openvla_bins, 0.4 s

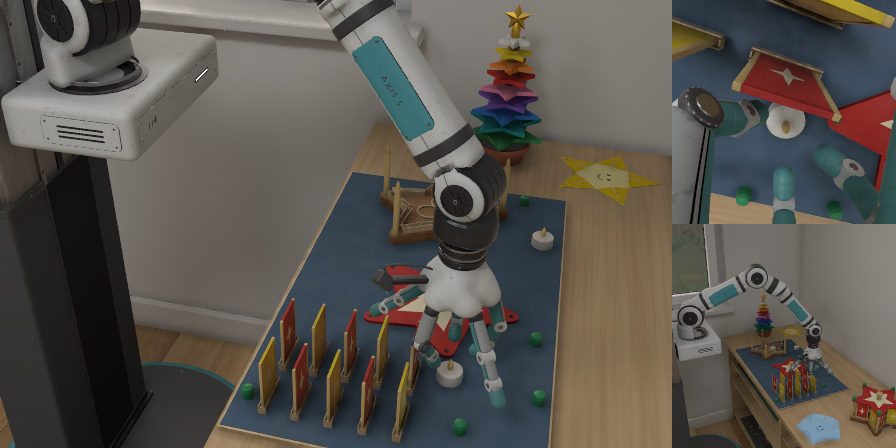R 156 167 1091, -1 84 55, 77 -34 53, 48, tips 0 -32 146, 112 -37 130, 19 26 147, -19 26 147, -112 -37 130. Base. Camera 1561, 0 -84 -54

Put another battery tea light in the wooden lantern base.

128 127 129 128 128 128 77 128 128 128 128 128 128 128 128 128 128 128 128 128 128 128 128 128 128
